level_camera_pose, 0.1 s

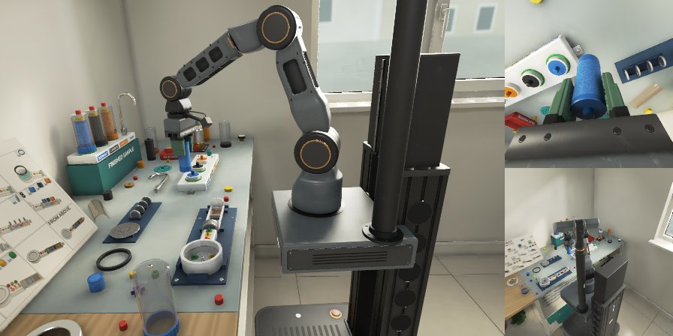R -227 266 906, -1 100 -1, -31 -1 -95, 37. Base. Camera 427, -1 35 94, 100 4 0
R443567476499600499469499405037 B500500500

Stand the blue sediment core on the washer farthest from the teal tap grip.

R444567488500600500458499409026
